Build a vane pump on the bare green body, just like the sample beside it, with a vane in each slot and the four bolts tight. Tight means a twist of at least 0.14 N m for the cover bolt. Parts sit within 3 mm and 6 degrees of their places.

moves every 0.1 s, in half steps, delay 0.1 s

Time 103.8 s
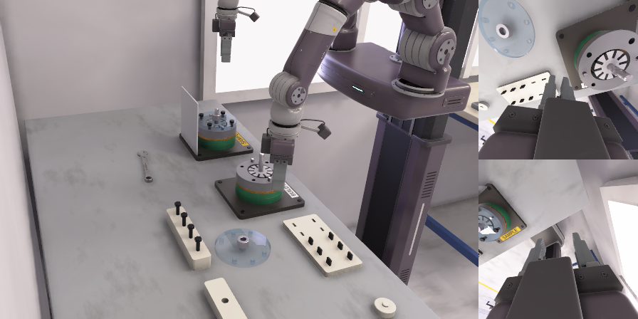C528 R495619649500600500492500600056e540509642 L533647493500600500520500598014e567533515

L553532426498602498500
L546528436498592500500
L542526445498572500500
L535524454498548500500
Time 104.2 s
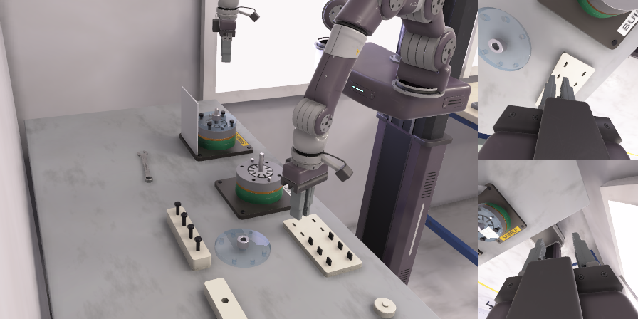C528 R495619649500600500492500600056e540509642 L545655475500600501584500554014e573540501

L523522470
L514518484498504500500
L507508493
hold
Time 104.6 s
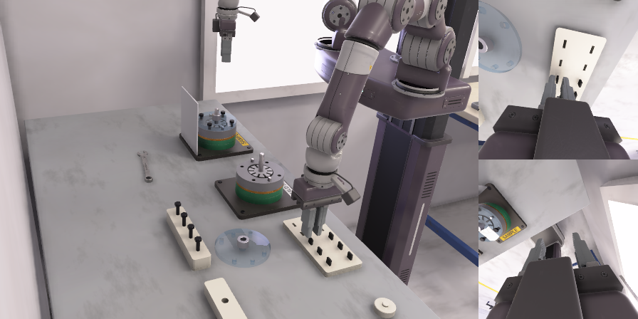C528 R495619649500600500492500600056e540509642 L549659470500600501591500541014e575543498

hold
L500498502
hold
hold
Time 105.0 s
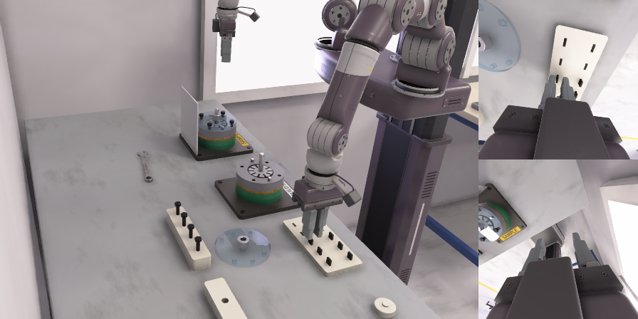C528 R495619649500600500492500600056e540509642 L549659469500600500591500541014e575544498

L500498502
hold
L500498502
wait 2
L502510500500502498500
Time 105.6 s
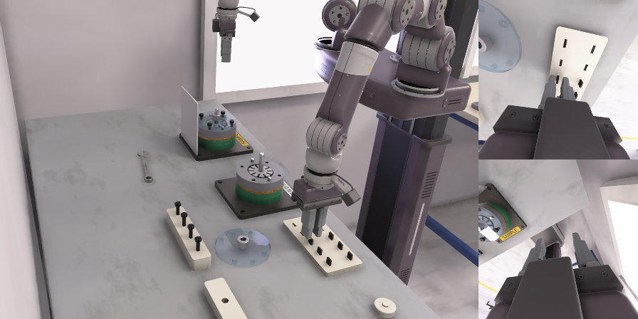C528 R495619649500600500492500600056e540509642 L549659470500600500591500541014e575544498

L500520500
L500514500
hold
hold
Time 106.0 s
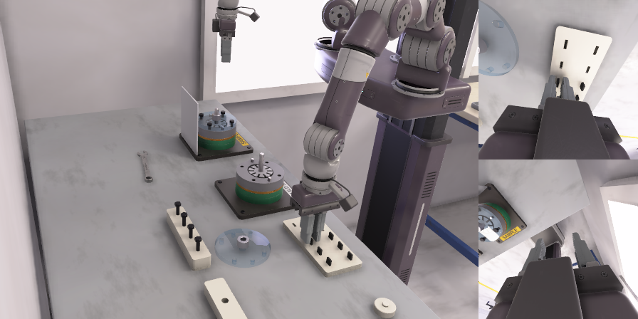C528 R495619649500600500492500600056e540509642 L549662469501600500591499541014e574546497

L502498502500500500486
hold
hold
hold
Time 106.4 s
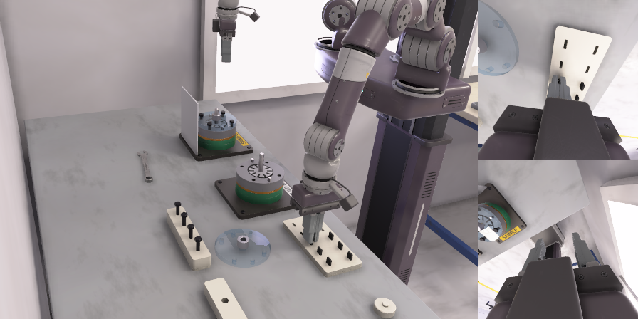C528 R495619649500600500492500600056e540509642 L549662470501600500591499541003e574546497

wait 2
L502480500
L499460504
L490446526
L478440550
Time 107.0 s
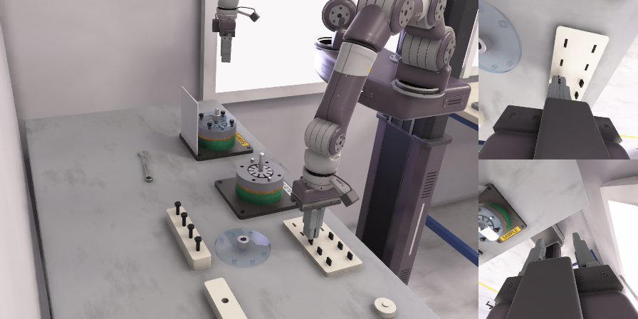C528 R495619649500600500492500600056e540509642 L549658470500600500591500541003e575543499

L465440571
L455444586
L452446593502502502500
L453446595
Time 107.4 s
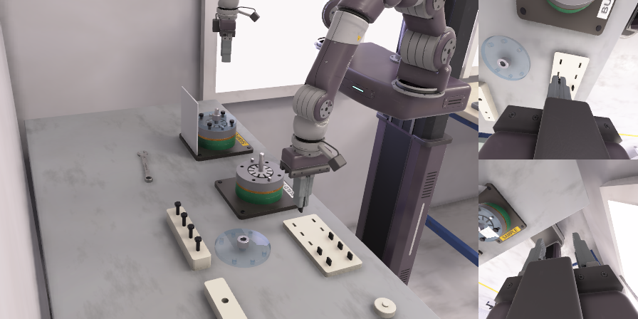C528 R495619649500600500492500600056e540509642 L542646483501600499591500541003e572532510

L455446595
L453446595
L453446595
L453450595502502500500
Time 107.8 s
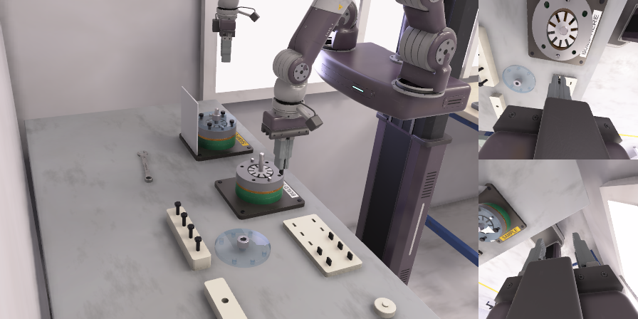C528 R495619649500600500492500600056e540509642 L532634504500600499592500540003e571523524

L452470593
L457502586
L473544557
L488574524
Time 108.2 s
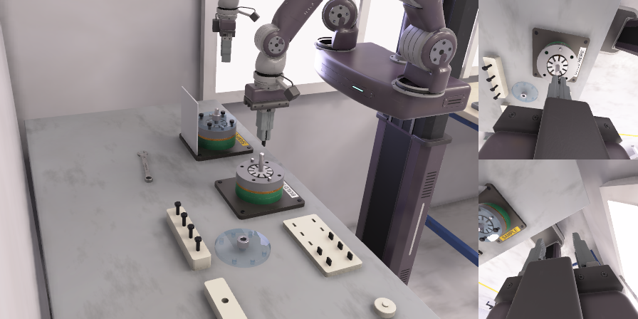C528 R495619650500600500492500600056e540509642 L522629523501600499592500539003e568521536

L497572507
L502550500
L504524499
hold
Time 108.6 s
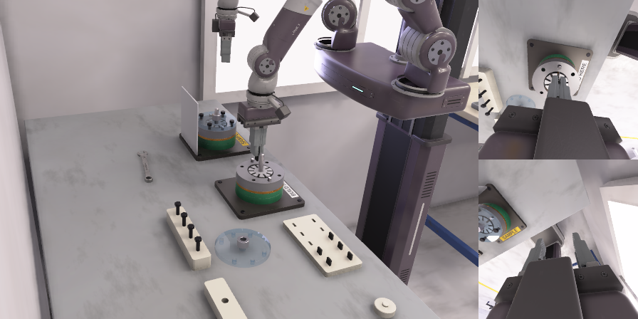C528 R495619649500600500492500600056e540509642 L520642526501600500592499539003e561529536

hold
L502500500
hold
L502504498
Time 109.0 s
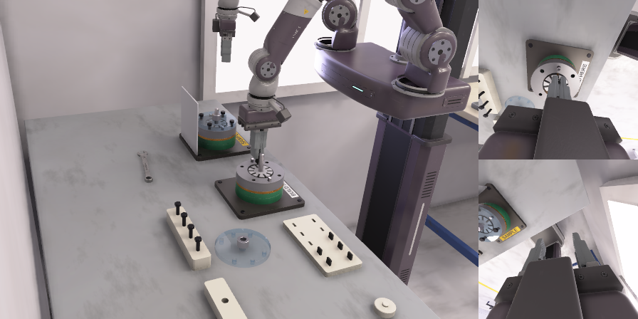C528 R495619650500600500492500600056e540509642 L520643527501600500592500539003e561530536

L504506497
L504510497502502500500
L504510499
L502510500500500500500
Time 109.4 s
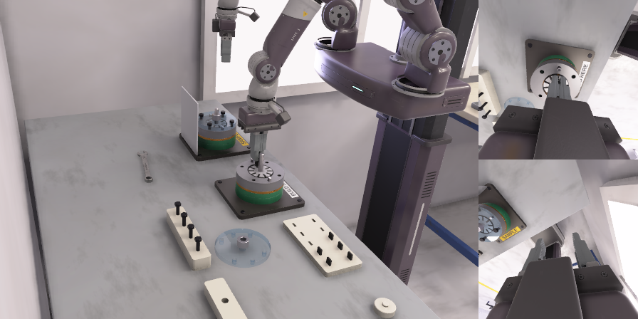C528 R495619650500600500492500600056e540509642 L520645526501600500592499539003e560531535

L502510500
L502510500
L504510497
L504510497
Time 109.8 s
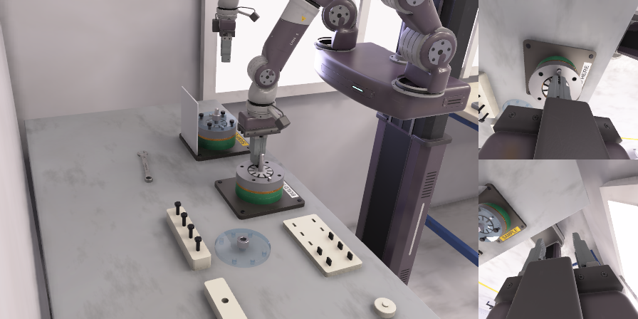C528 R495619650500600500492500600056e540509642 L520648526501600500592499539003e559533535

L502508500
L502504500
hold
hold
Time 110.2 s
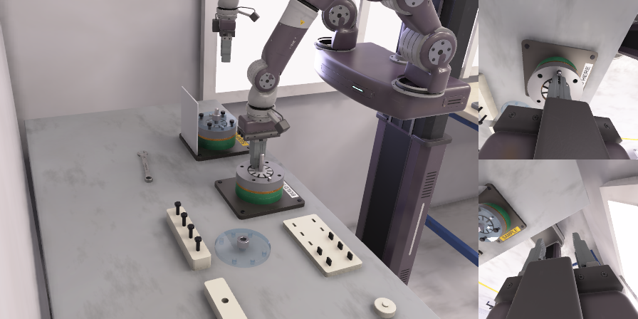C528 R495619650500600500492500600056e540509642 L520650526501600500592499539003e558534535

hold
L502500500
L502500500500500500511
hold
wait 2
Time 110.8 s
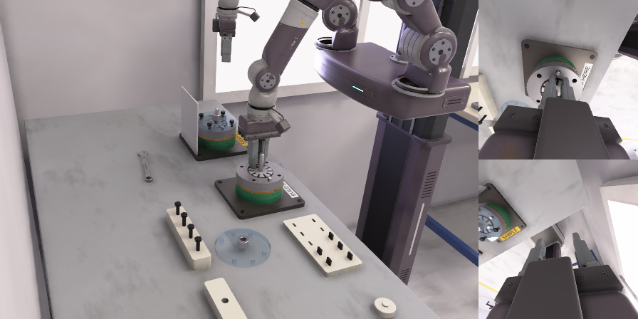C528 R495619650500600500492500600056e540509642 L521650526501600500592499539014e558534535

L502488500
L502468500
L506440497
L511412490
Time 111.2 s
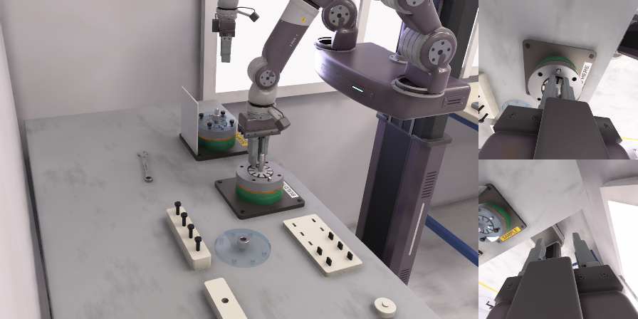C528 R495619649500600500492500600056e540509642 L520647526501600500592499539014e559532535

L527416469
L554460436
L571504413500498498500
L576532406
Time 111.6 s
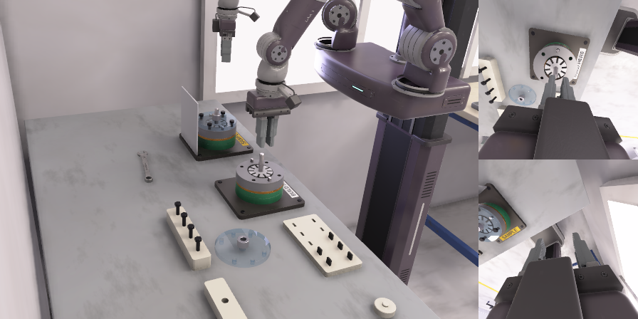C528 R495619650500600499492501600056e540509642 L526632519500600500592500539014e569522532

L580544406500498500500
L580546406
L582546405
L580544406498498498500
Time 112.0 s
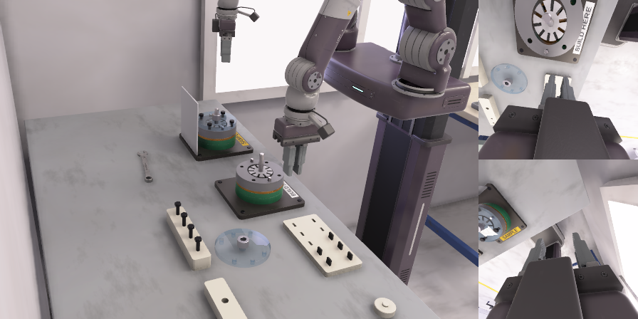C528 R495619649500600500492500600056e540509642 L542641499500600501592499540014e574525519

L576548410
L570554418
L556554436
L533550464
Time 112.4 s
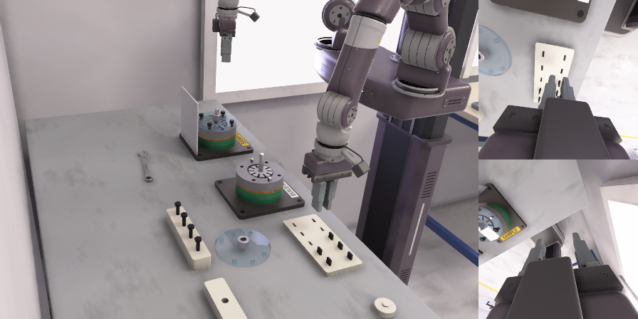C528 R495619649500600500492500600056e540509642 L557651480500600502591499541014e579533504

L516538485
L506518497
L502504502498498500500
hold
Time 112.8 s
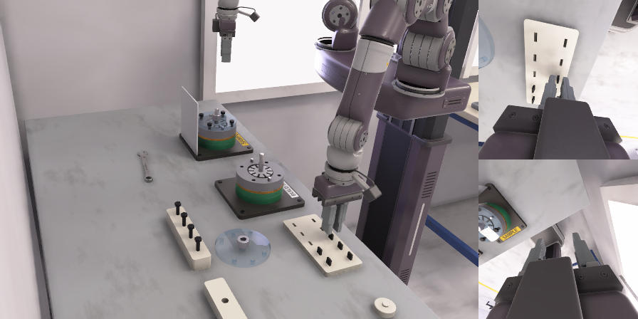C528 R495619649500600500492500600056e540509642 L561659475501600501591499541014e580539499

hold
L502498500
hold
L504498497
hold
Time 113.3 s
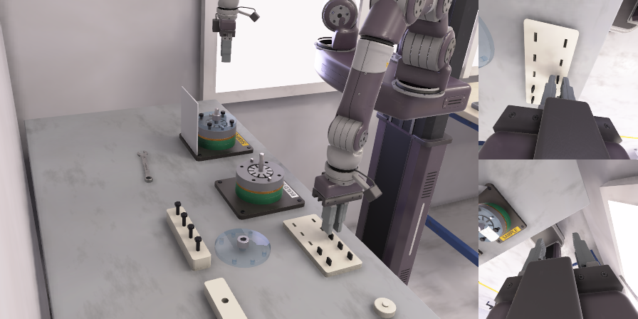C528 R495619649500600500492500600056e540509642 L561659475500600500591499541014e580539499

hold
hold
L500510502
L501518504
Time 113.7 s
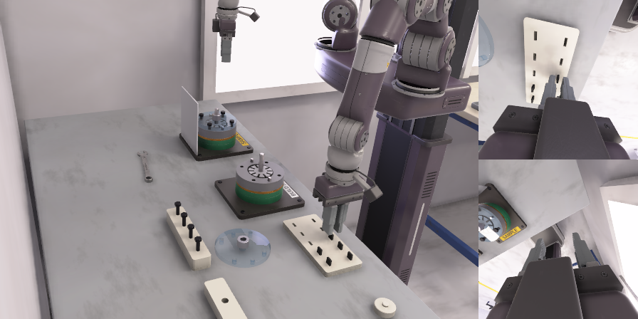C528 R495619649500600500492500600056e540509642 L561659474500600500591500541014e580539498

L501514504500502502500
hold
hold
hold
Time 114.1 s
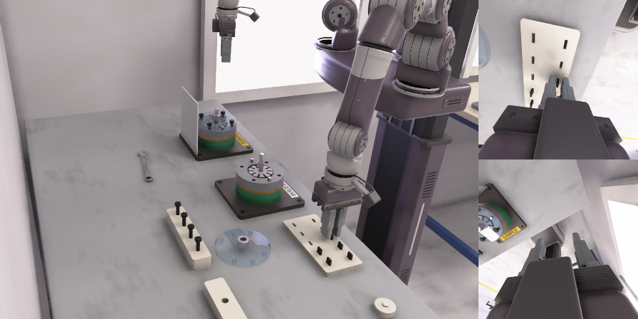C528 R495619649500600500492500600056e540509642 L561662475500600501591500541014e579542498

L502498500500500500486
hold
hold
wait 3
L502480502
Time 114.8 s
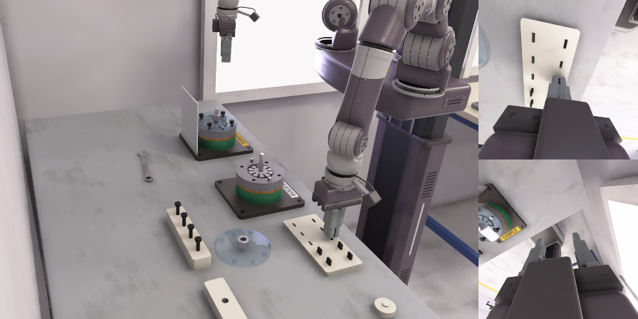C528 R495619649500600500492500600056e540509642 L561662475500600501591500541003e580542498

L499460504498498500500
L486450516500494500500
L471446533500490500500
L452444554502482500500
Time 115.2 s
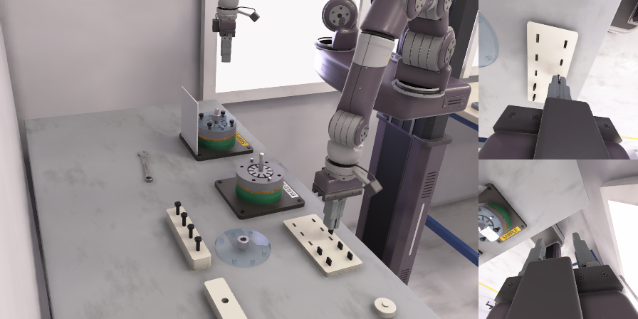C528 R495619649500600500492500600056e540509642 L560655476499600500591501542003e580536501

L437446573502474500500
L429446583502470500500
L428446581502472500500
L427444583502470502500
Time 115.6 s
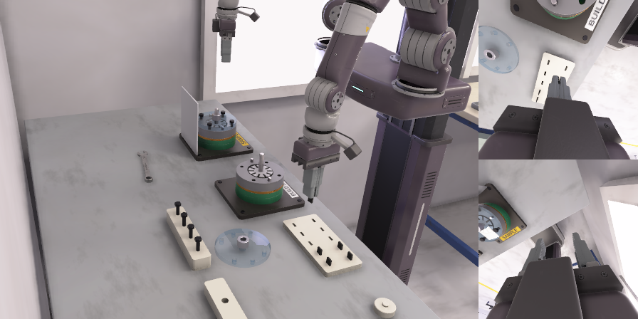C528 R495619649500600500492500600056e540509642 L547644490500600499582500557003e576527513

L427446583502470502500
L428446581502472502500
L428450581502472502500
L427466583502468502500
